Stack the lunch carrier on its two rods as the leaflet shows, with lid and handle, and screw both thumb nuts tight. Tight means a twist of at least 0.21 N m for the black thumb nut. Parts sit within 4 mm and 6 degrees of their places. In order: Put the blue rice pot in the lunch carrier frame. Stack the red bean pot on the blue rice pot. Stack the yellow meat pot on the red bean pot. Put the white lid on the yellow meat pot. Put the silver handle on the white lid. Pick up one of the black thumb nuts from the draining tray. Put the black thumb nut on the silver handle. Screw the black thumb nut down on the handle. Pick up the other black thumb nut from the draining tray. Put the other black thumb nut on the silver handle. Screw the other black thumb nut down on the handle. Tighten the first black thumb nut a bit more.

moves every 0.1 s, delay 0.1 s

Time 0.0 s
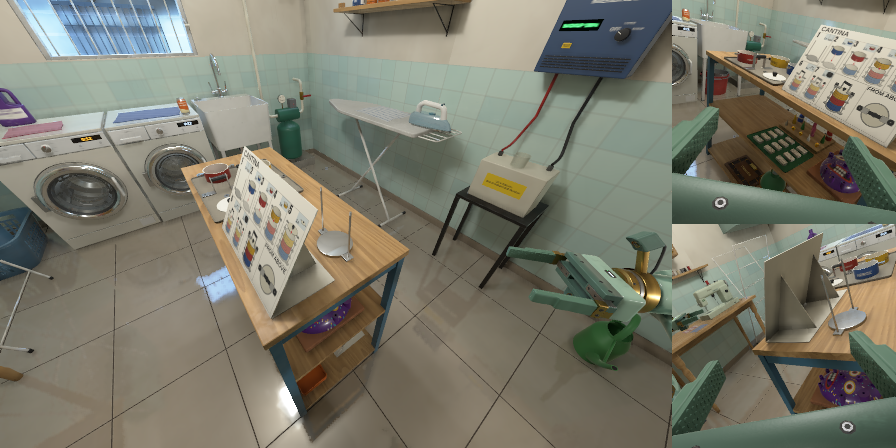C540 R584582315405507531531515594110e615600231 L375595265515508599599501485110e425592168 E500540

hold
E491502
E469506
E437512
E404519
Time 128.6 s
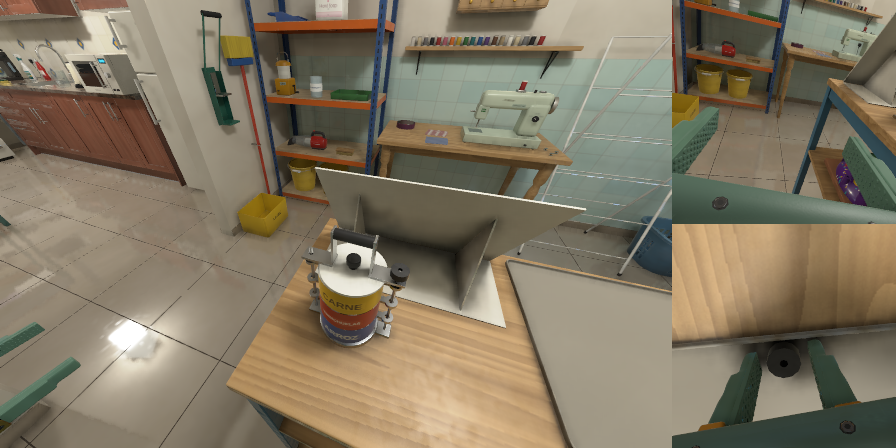C538 R689611264499600501479501402042e634542219 L389595292544508589589501455110e410588187 E518538

R500499500
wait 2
R500499500500500500460
R500499500500500500460
R500500500500500500467
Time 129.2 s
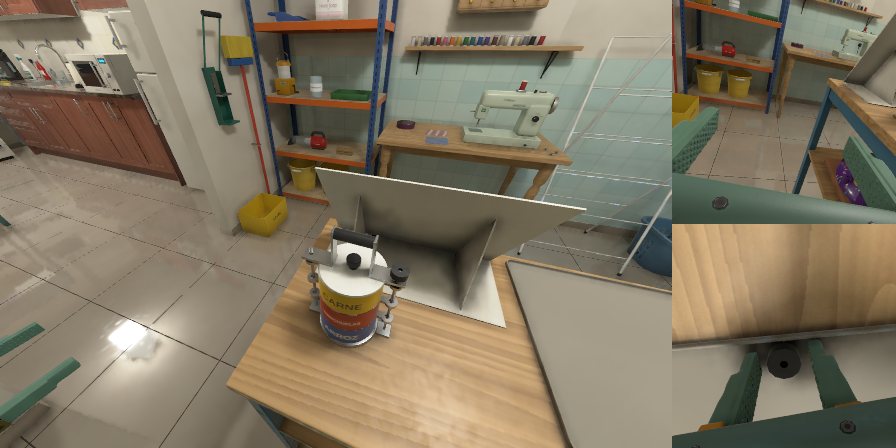C538 R689610264500600501479501402026e634542219 L389595292544508589589501455110e410588187 E518538

hold
hold
hold
R499488500
R498474500500499500500
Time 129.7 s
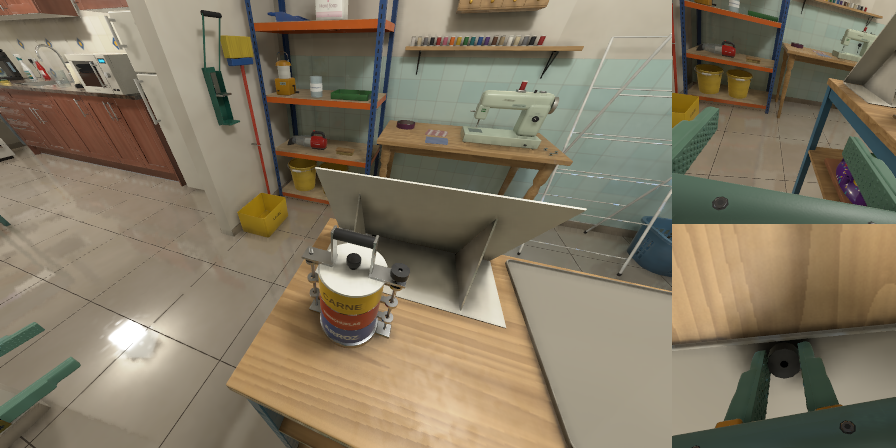C538 R689609265500600501479501402026e634541219 L389595292544508589589501455110e410588187 E518538

R491462501500491500500
R482457504500480500500
R469462508500469500500
R458471511499461500500
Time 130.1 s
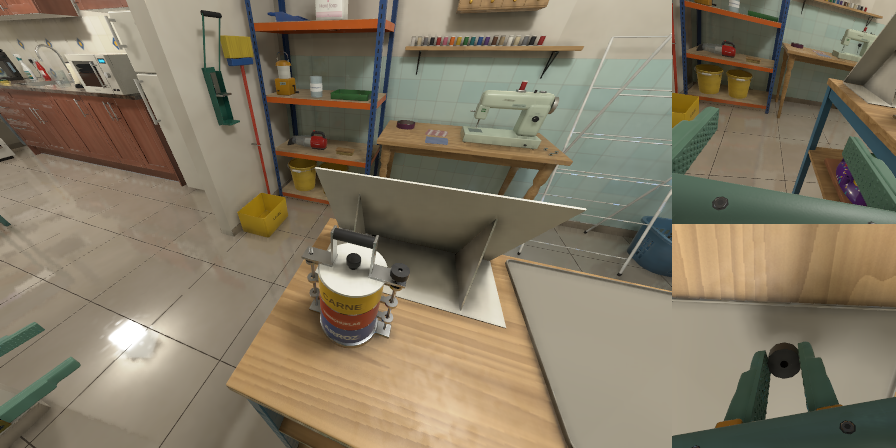C538 R681592267500600501507501400026e634535211 L389595292544508589589501455110e410588187 E518538

R452479513499457500500
R450483514499457501500
R450485514499457501500
R449485514500458501500
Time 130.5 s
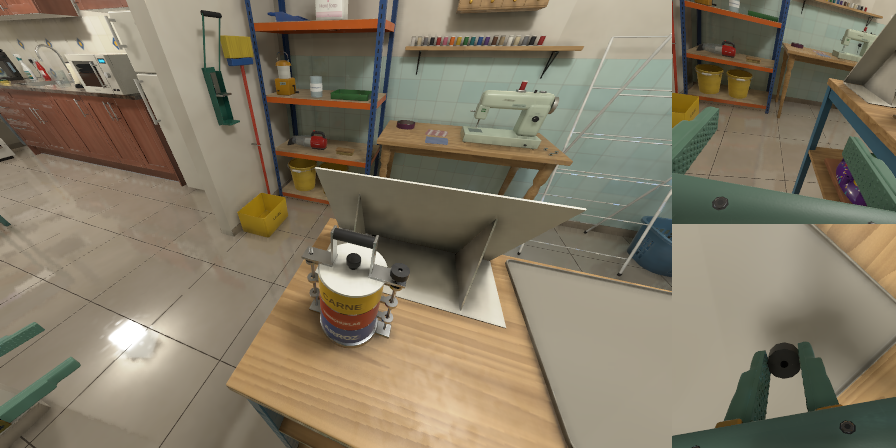C538 R663585272501600501558500419026e634533206 L389595292544508589590501455110e410588187 E518538

R449485514500459501500
R449485514500460501500
R448485514499461501500
R448485514499461501500
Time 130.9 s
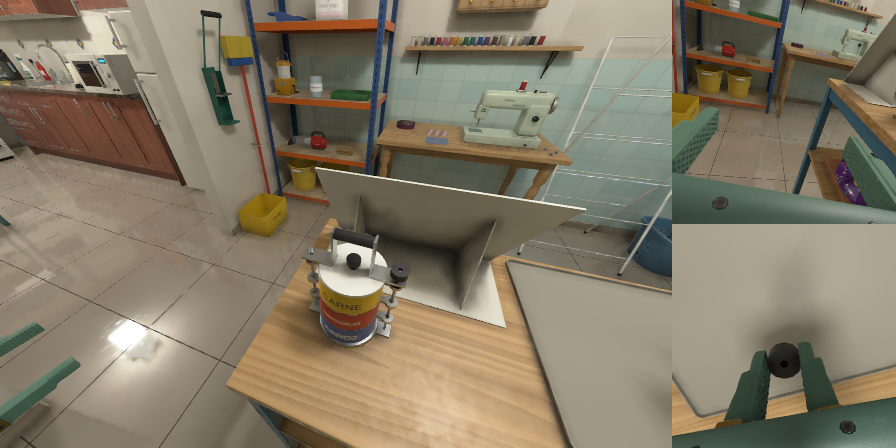C538 R639578279501600501596500473026e634530207 L389595292544508589590501455110e410588187 E518538

R449484515500461501500
R449484514500462501500
R448485514500462500500
R448485514500462500500
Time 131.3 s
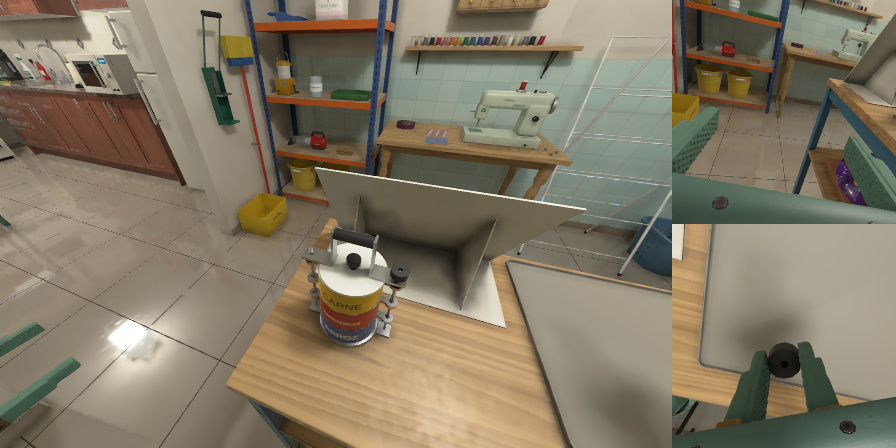C538 R620572284501600501597499523026e633525212 L389595292544508589590501455110e410588187 E518538

R448485514500463501500e490480525
R448486514499463501500
R448485514499464501500
R448485514500464501500
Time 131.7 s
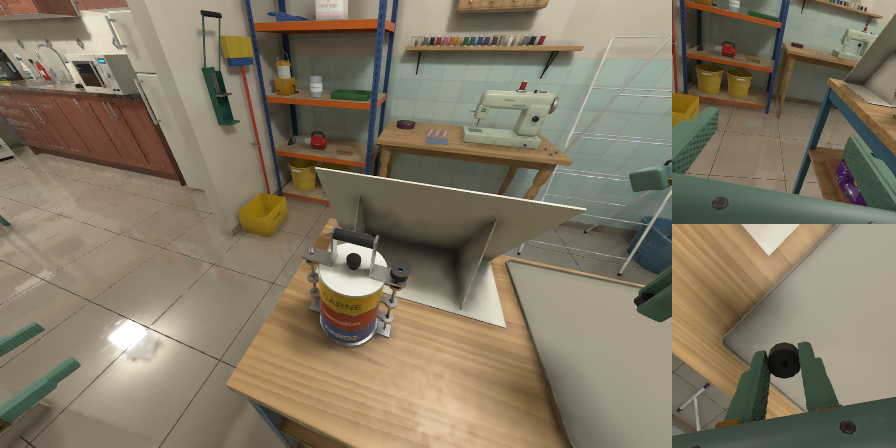C538 R598566290501600500571499570026e628517223 L389595292544508589590501455110e410588187 E518538

R449485514500465501500
R449485514500466501500
R448485514500467501500
R447486514500467501500
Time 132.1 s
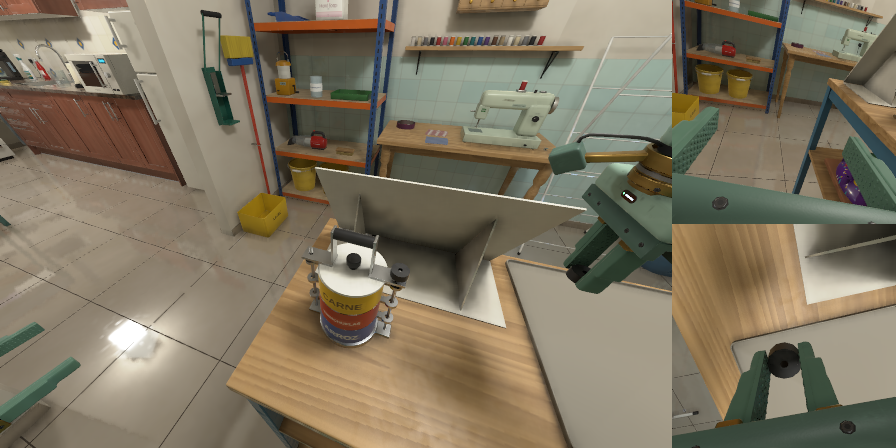C538 R574558297501600501522499598026e618508240 L389595292544508589590501455110e410588187 E518538

R448485514500468501500
R448485514500470501500
R448485514500472500500
R448486514500473500500
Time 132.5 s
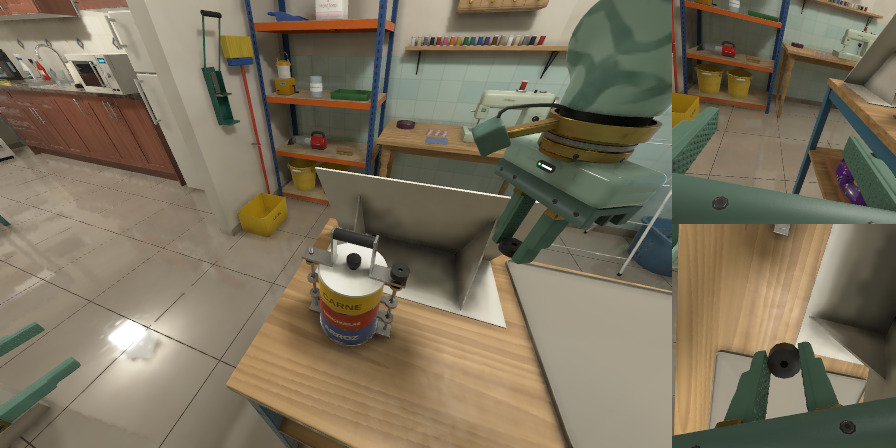C538 R555553303500600500482500598026e608503250 L389595292544508589590501455110e410588187 E518538

R448485514500474501500
R448485513500476501500
R448485513500478501500
R448486513500480501500
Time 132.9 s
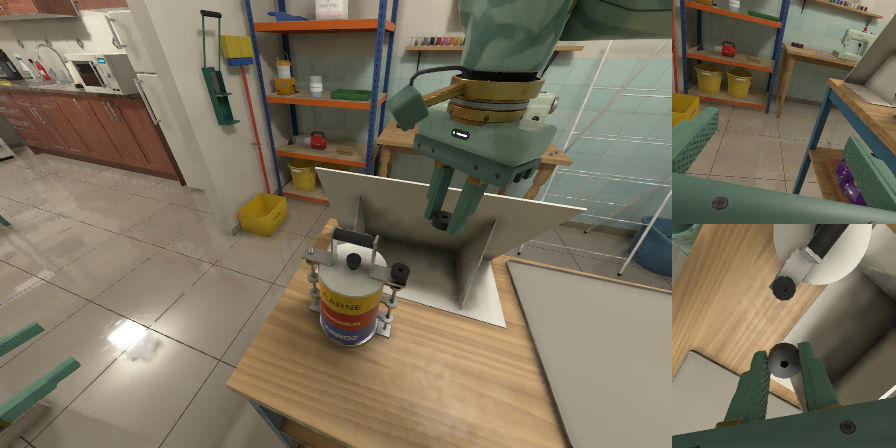C538 R531545310501600500445500583026e585498263 L389595292544508589590501455110e410588187 E518538

R448485513500482501500
R449486514501484500500
R448489514501486500500
R448495514500487501500
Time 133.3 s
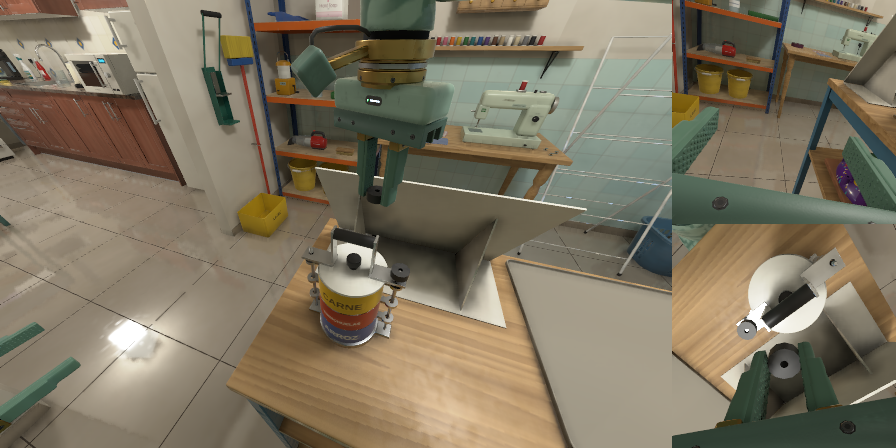C538 R512540315501600500428501569026e568496267 L389595292544508589590501455110e410588187 E518538

R452509513500483501500
R459525511500478501500
R472538507500471501500
R485544504500467501500
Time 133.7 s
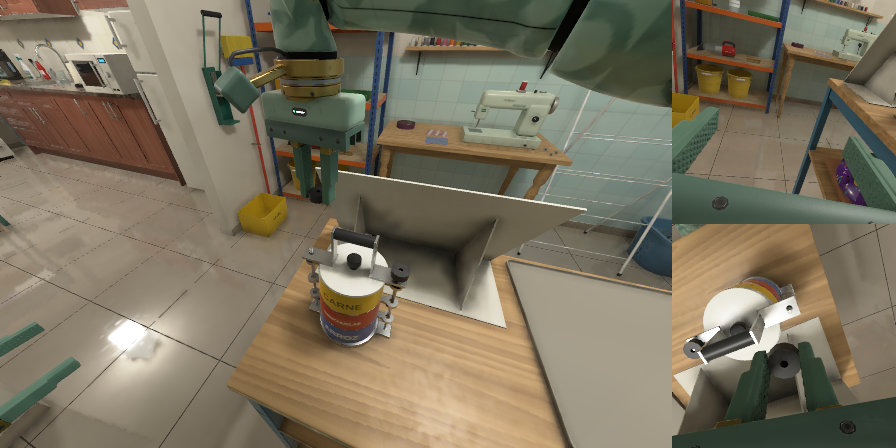C538 R493548321501600500409501541026e545503273 L389595292544508589590501455110e411588187 E518538

R494537501501471501500
R498525500501479500500
R500513499500488500500
R500506499500494500500
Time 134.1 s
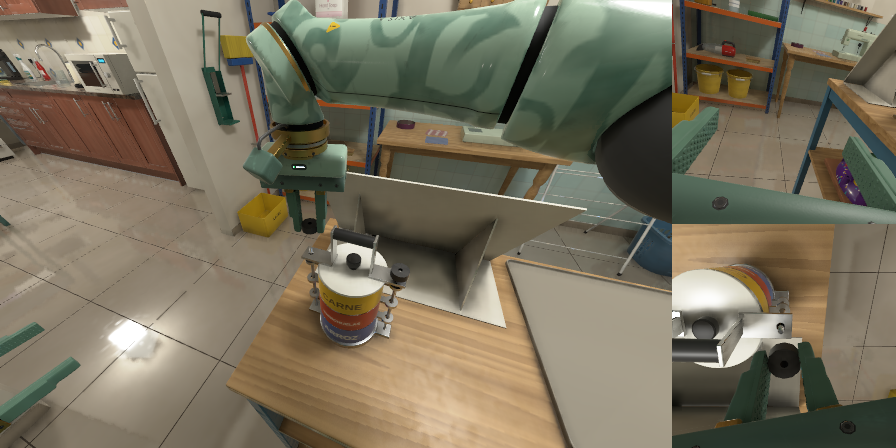C538 R491560321500600500400500509026e547509276 L389595292544508589589501455110e410588187 E518538

R500502500
R500501500500499500500
R500500499
hold
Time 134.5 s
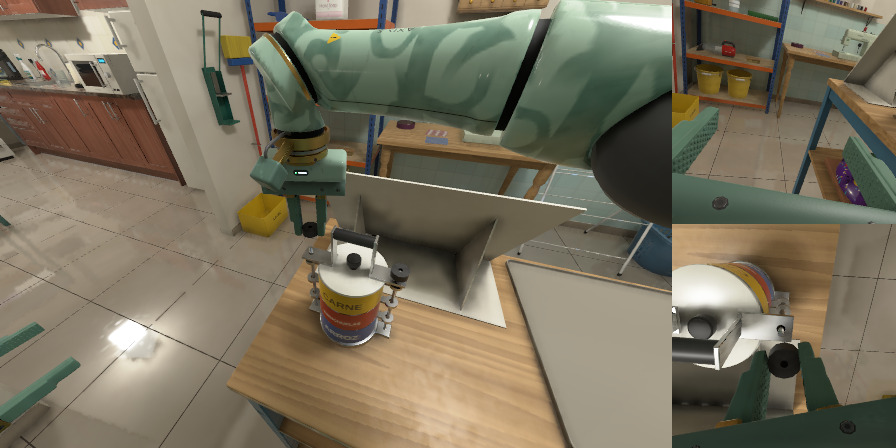C538 R491561321500600500400500506026e547509276 L389595292544508589589501455110e410588187 E518538

hold
hold
R500502498500495500500
R500504496500489500500
R500505494500486500500
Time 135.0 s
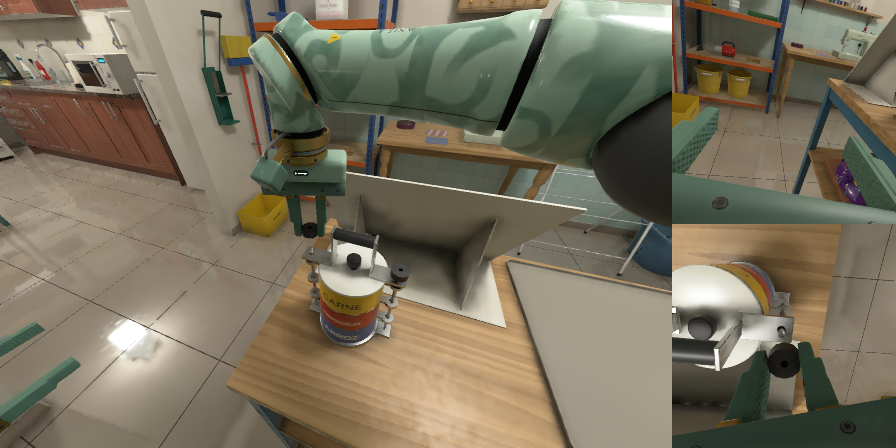C538 R491562320500600500400500501026e548509276 L389595292544508589589501455110e410588187 E518538

R500506494500486500500
R500507496499489500500
R500507497499493500500
R500507498
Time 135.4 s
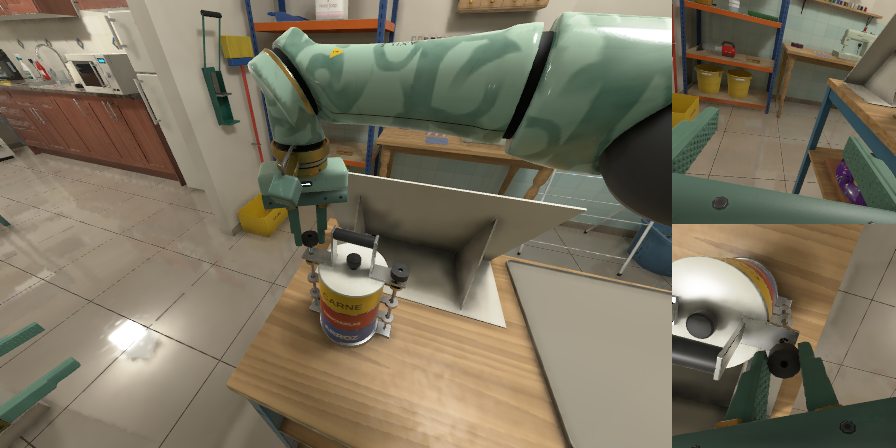C538 R491565319500600500402500483026e550510277 L389595292544508589589501455110e410588187 E518538

R501507499
R501507499
R500507500
hold
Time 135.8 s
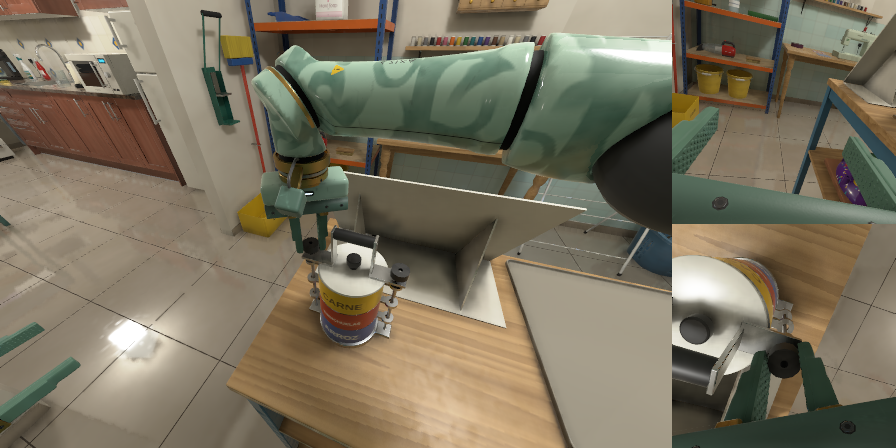C538 R491568318500600500402500481026e550512278 L389595292544508589589501455110e410588187 E518538

hold
hold
R500503500500523500500
R500503500500545500500
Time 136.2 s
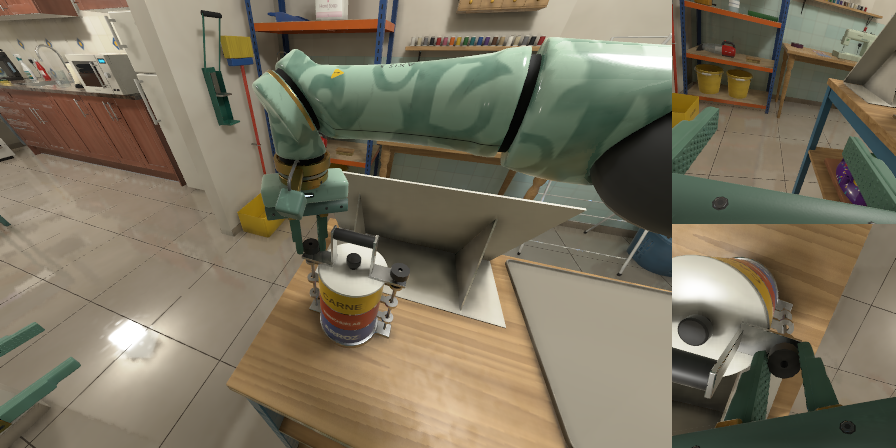C538 R491568318500600500400500494026e550512278 L389595292544508589589501455110e410588187 E518538

R500503500500554500500
R500503500500555500500
R500503500500555500500
R501503500500555500500
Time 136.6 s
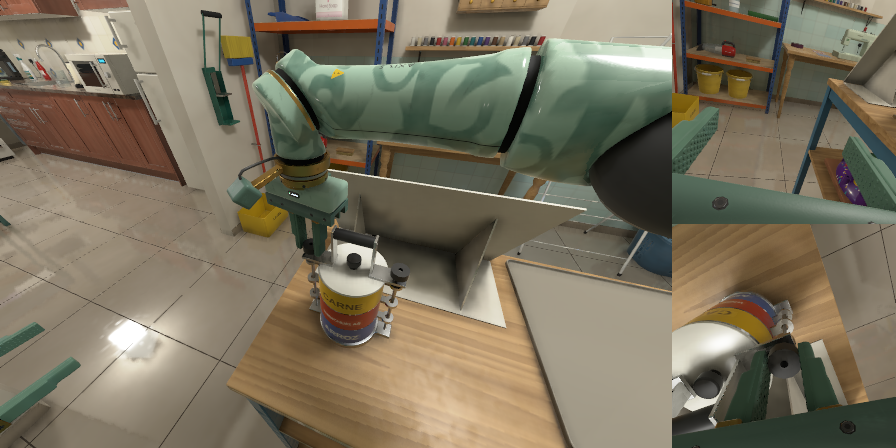C538 R491568318500600500420500560026e550512278 L389595292544508589589501455110e410588187 E518538

R501503500500555500500
R501502500500555500500
R501502499500555500500
R501502499500556500500
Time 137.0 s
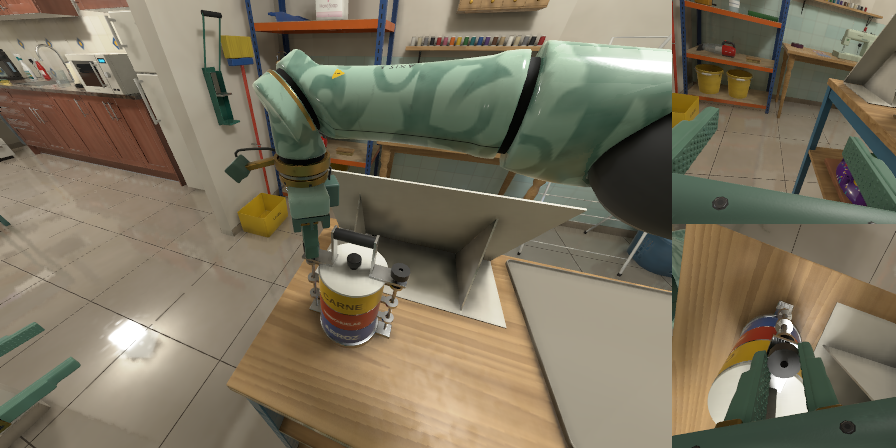C538 R491568319500600500499500600026e551512278 L389595292544508589589501455110e410588187 E518538

R501502499500556500500
R501502499500555500500
R501502498500555500500
R501502498500555499500
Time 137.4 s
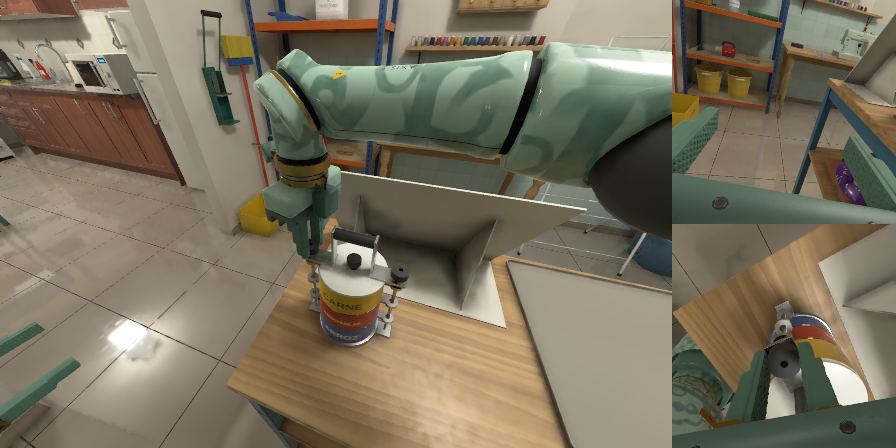C538 R491568319500600501573500569026e551512278 L389595292544508589589501455110e410588187 E518538

R501502498499555500500
R501502498499555500500
R501502498499555500500
R500502498499555500500
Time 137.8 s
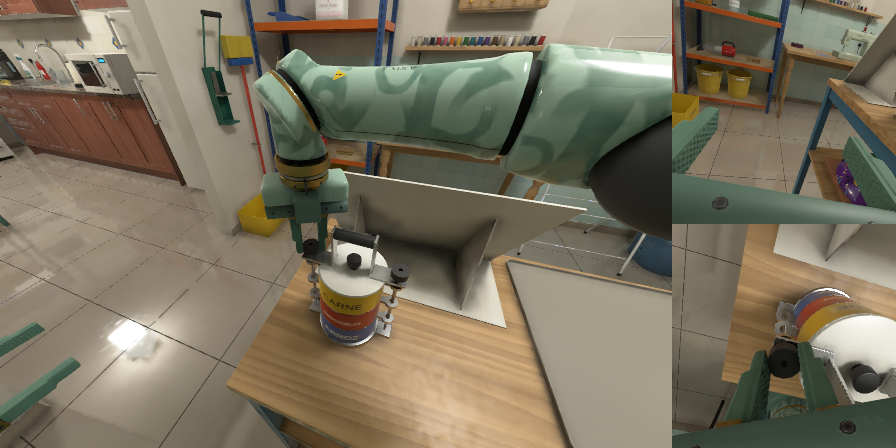C538 R491568319500600501600500494026e551513278 L389595292544508589589501455110e410588187 E518538

R500501498499555500500
R500501498499555500500
R500501498499555500500
R500501498499555500500e502507503
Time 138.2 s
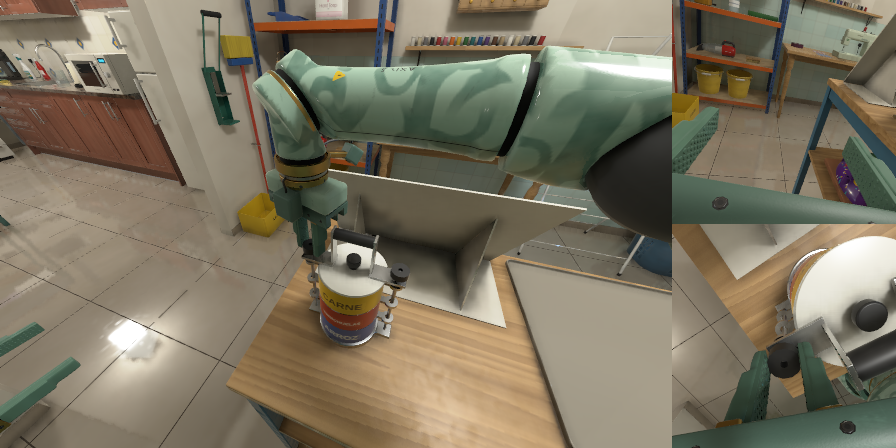C538 R491568319500600501564500423026e551513278 L389595292544508589589501455110e410588187 E518538

R499501498500555501500
R499501498500556501500
R499501498499556500500
R499501499499555500500
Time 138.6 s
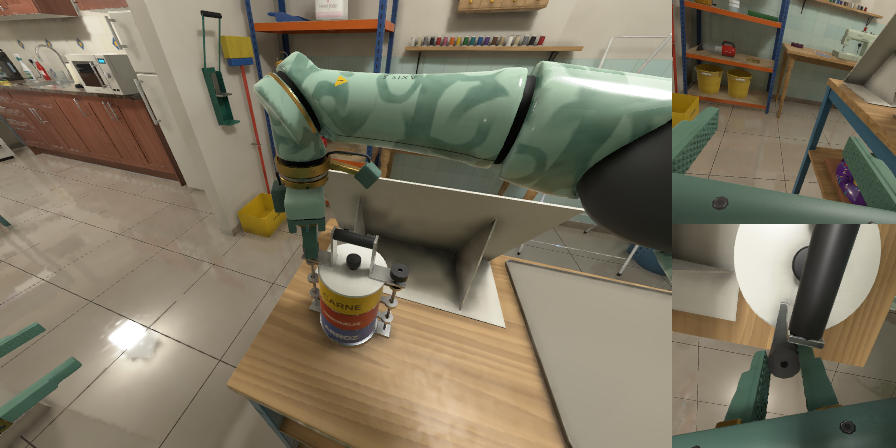C538 R491568319500600501498501400026e552515279 L389595292544508589589501455110e410588187 E518538

R499501499500555501500
R499501499500551501500
R499501499500532501500
R499501499500512500500
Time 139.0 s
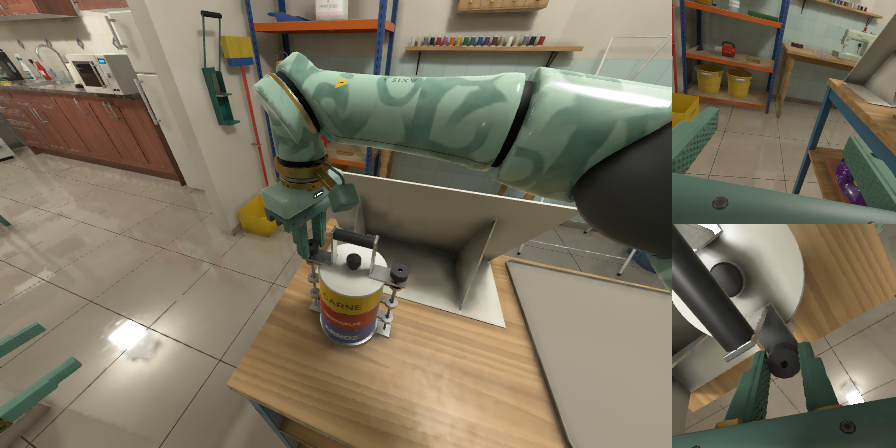C538 R491568319500600501430501428026e552516280 L389595292544508589589501455110e410588187 E518538

hold
hold
R499501500499500500510
R499501500499500500507
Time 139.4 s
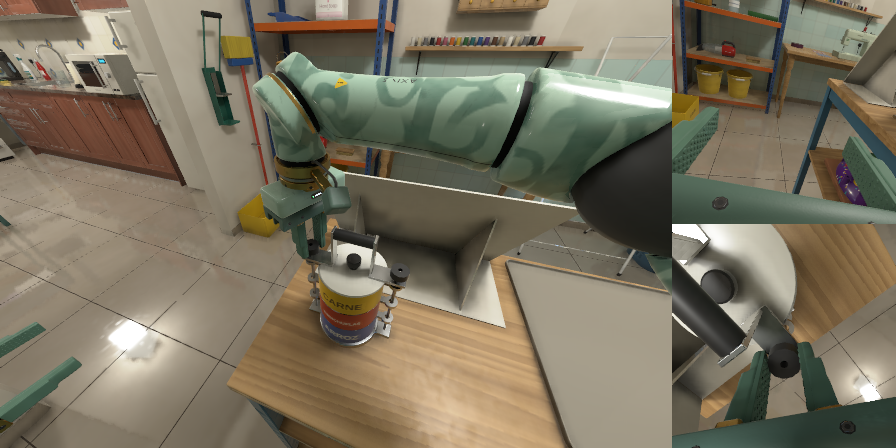C538 R491568319501600501427501432029e552516280 L389595292544508589589501455110e410588187 E518538

R500500499
R501499499
R501499500500488501500
R500499500500466500500
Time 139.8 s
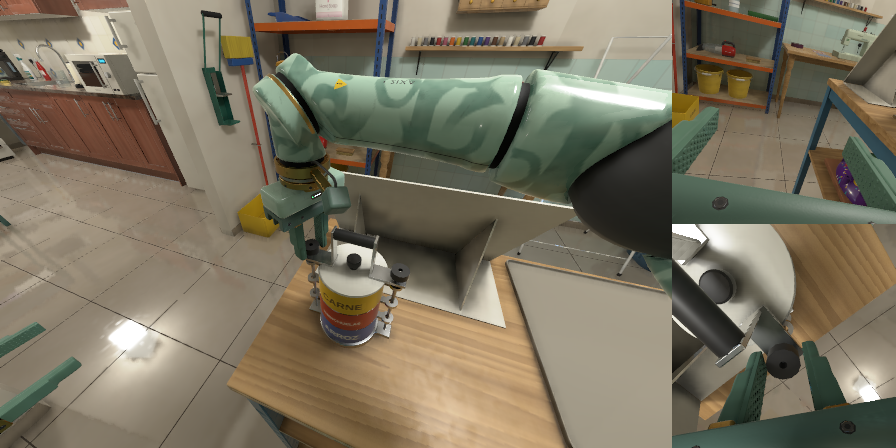C538 R491569319500600500432500427033e552517280 L389595292544508589589501455110e410588187 E518538

R500499500500451500500
R500499499500446500500
R500499500500445500500
R500500500501445500500
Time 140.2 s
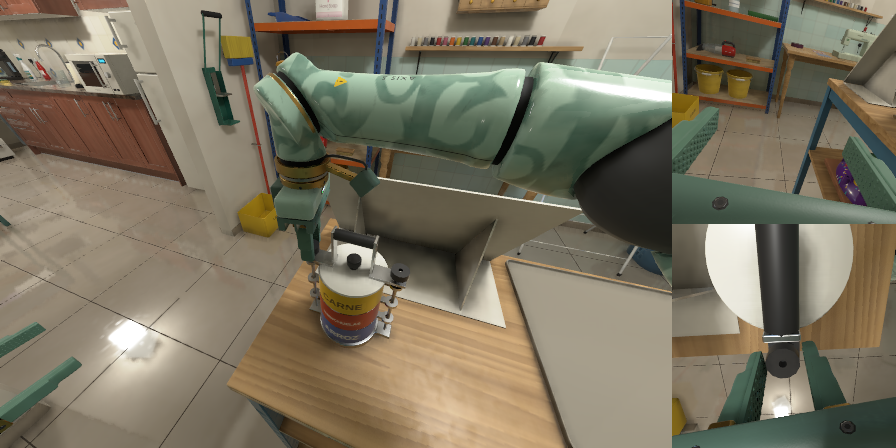C538 R491569318500600500492500400033e551515279 L389595292544508589589501455110e410588187 E518538

R500500499500445500500
R500499499500445500500
R500499500500445500500
R500499500500446500500
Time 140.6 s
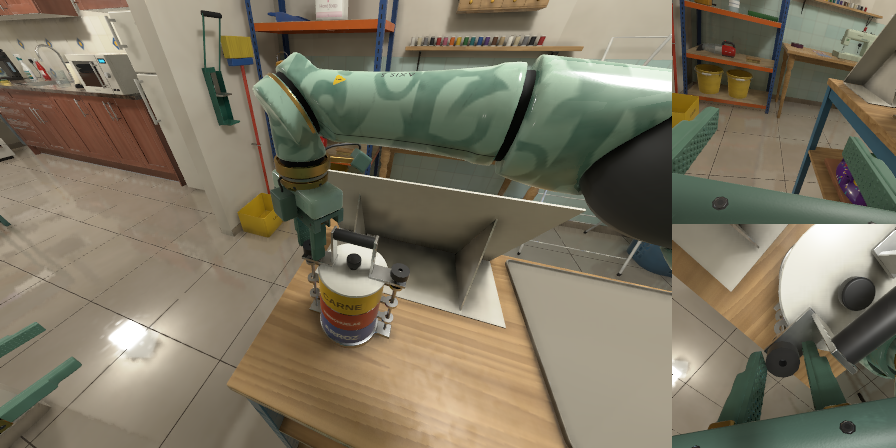C538 R491569318500600500568500427033e551514279 L389595292544508589589501455110e410588187 E518538

R500499500500446500500
R500499500500445500500
R500500499500445500500
R500500499500445500500
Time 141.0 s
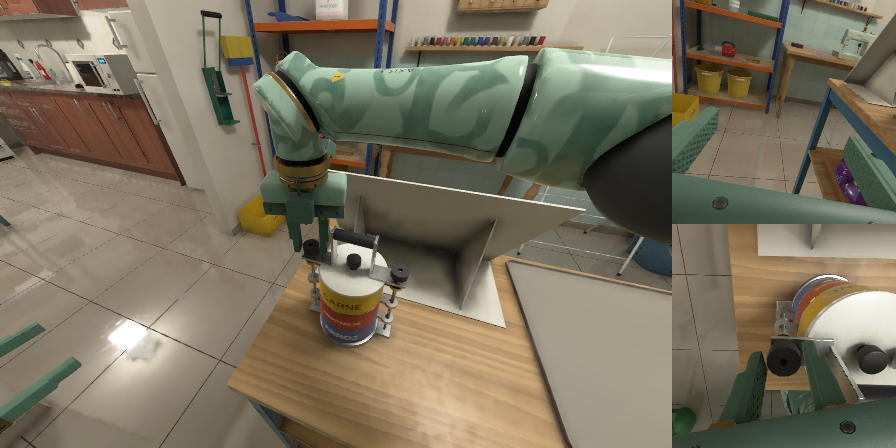C538 R491568318500600500599500510033e551513278 L389595292544508589589501455110e410588187 E518538

R500499500500445500500
R500499500500446500500
R500499500500446500500
R500499499500445500500
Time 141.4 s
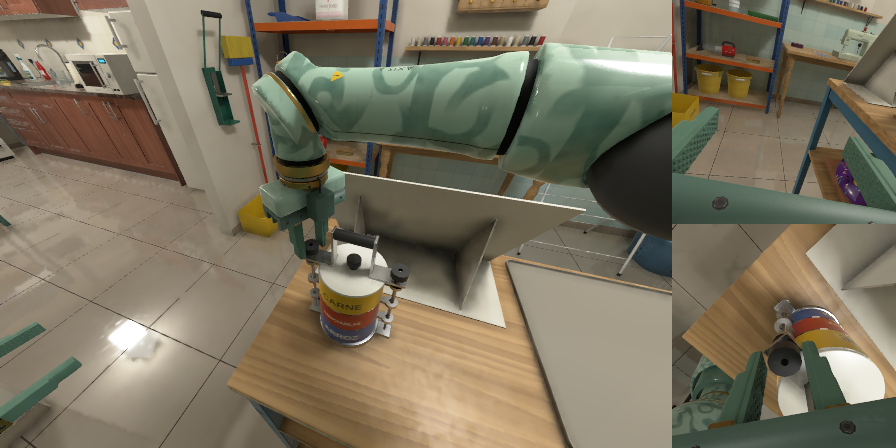C538 R491568319501600500561500580033e550512278 L389595292544508589589501455110e410588187 E518538

R500499499500445500500
R501500500500445500500
R501500500500445500500
R500499500500446500500
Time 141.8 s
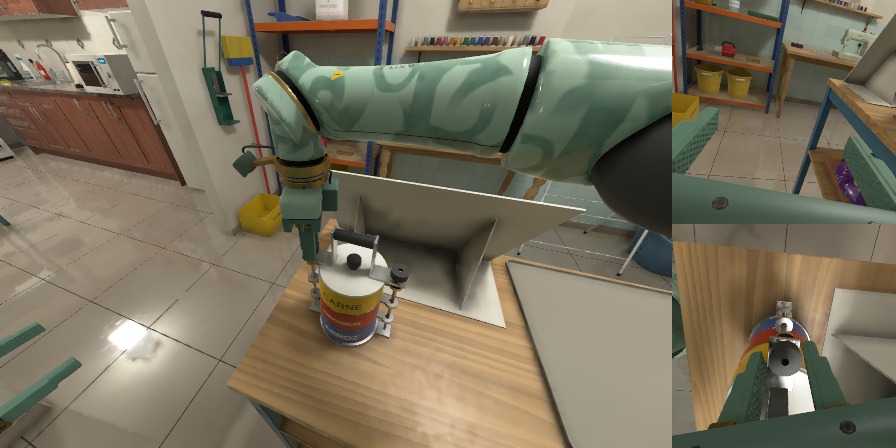C538 R491568319500600500492500600033e550512278 L389595292544508589589501455110e410588187 E518538

R500499500500446500500
R500500499499445500500
R500500499499445500500
R500499500500445500500
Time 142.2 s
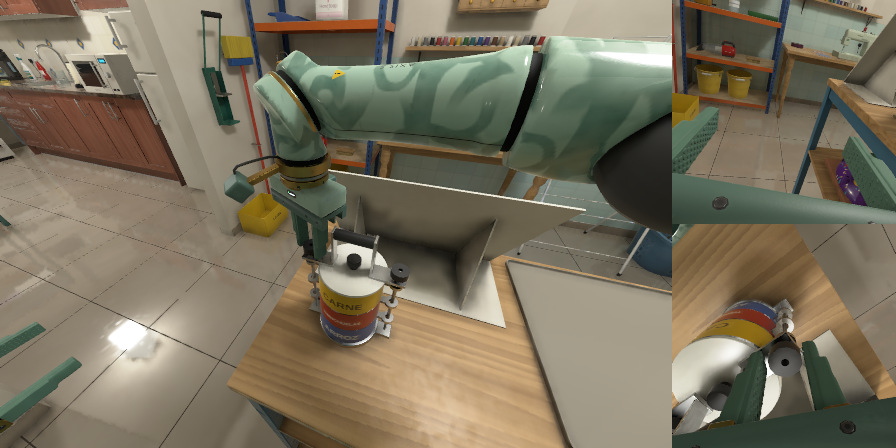C538 R491568318500600500422500562033e550511278 L389595292544508589589501455110e410588187 E518538

R500499500500445500500
R500499499500446500500
R500499499500458500500
R500499500500479500500
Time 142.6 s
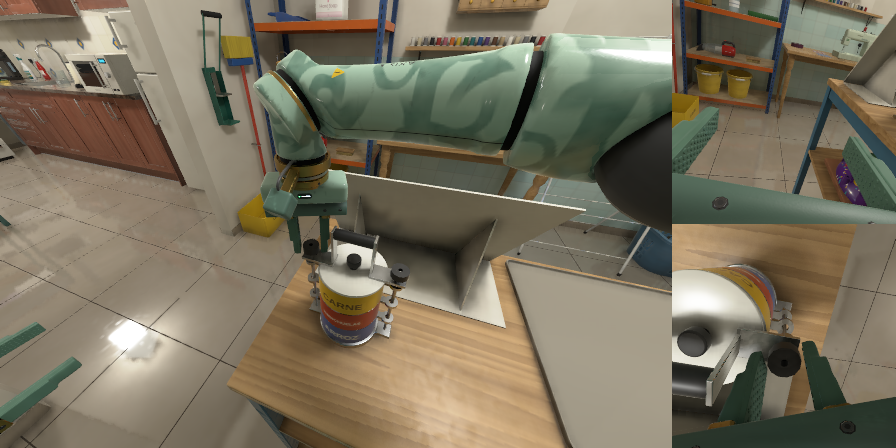C538 R491568318500600500402500482033e550511277 L389595292544508589589501455110e410588187 E518538

hold
hold
R500500499500501500467
hold
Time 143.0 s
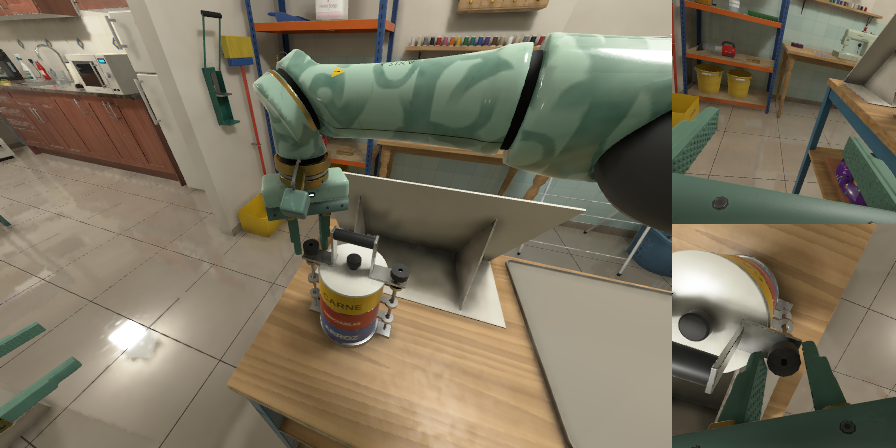C538 R491568319500600500403500477033e550511277 L389595292544508589589501455110e410588187 E518538

hold
hold
R500500500500504500500
R500500500500523500500
R500500500500543500500
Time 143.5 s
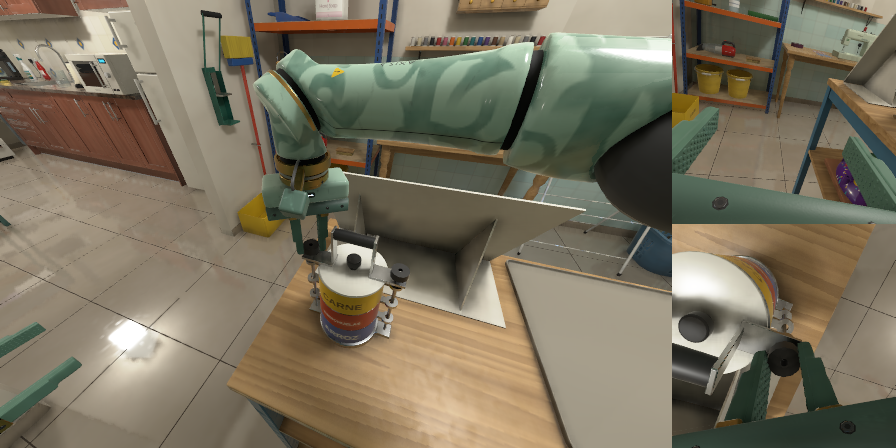C538 R491568319500600500401500484026e550511277 L389595292544508589589501455110e410588187 E518538

R500500500500552500500e502503501
R500500500500554500500
R500500500500555500500
R500500499500555499500
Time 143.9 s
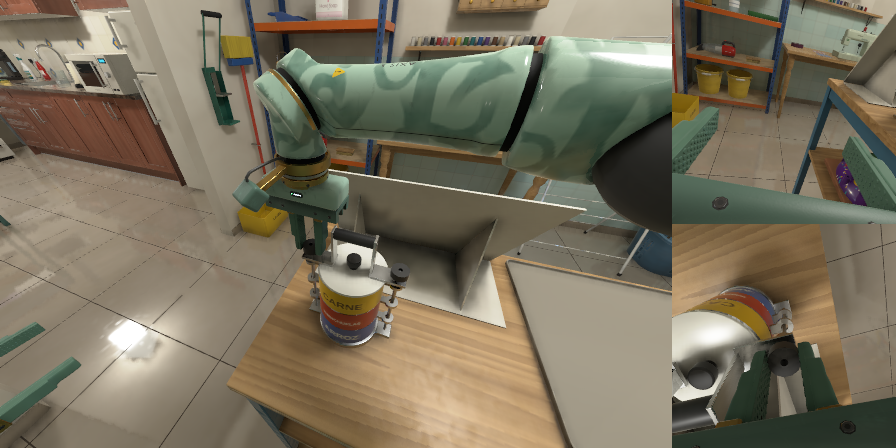C538 R491568318500600500413500549026e550512278 L389595292544508589589501455110e410588187 E518538

R501500499500555500500
R501500499500555500500
R501500499500555500500
R501500499500555500500
